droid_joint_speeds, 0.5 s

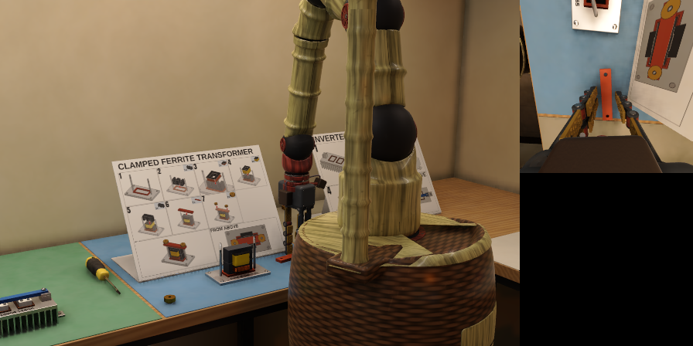R joints 33 13 48 103 1 16 -111, 393 -230 823, 1 0 -100, 98 -22 1, 37. Torso joints 266. Base. Camera -587 1155 1420, 60 -76 -23, -78 -62 0

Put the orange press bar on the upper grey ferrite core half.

[0.00, 0.00, 0.00, 0.00, 0.00, 0.00, 0.00, 0.89, 0.000, 0.000, 0.000, 0.000]
